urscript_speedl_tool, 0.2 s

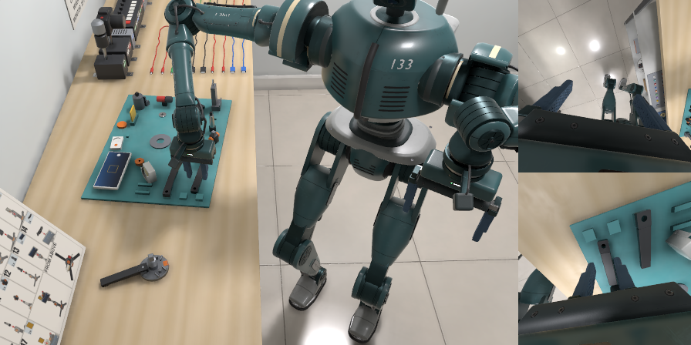R -173 970 949, 2 100 8, -98 0 17, 34. L 312 653 532, 0 100 0, -85 0 53, 110. Base. Camera 1025, 0 71 70, 100 0 0

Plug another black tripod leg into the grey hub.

speedl(in_tool([-0.006, -0.002, 0.017, 0.00, 0.02, 0.07]), a=5) # right
rq_move(177) # right
speedl(in_tool([0.000, 0.000, 0.000, 0.00, 0.00, 0.00]), a=5) # left
rq_move(0) # left
set_base([0.000, 0.000, 0.00])
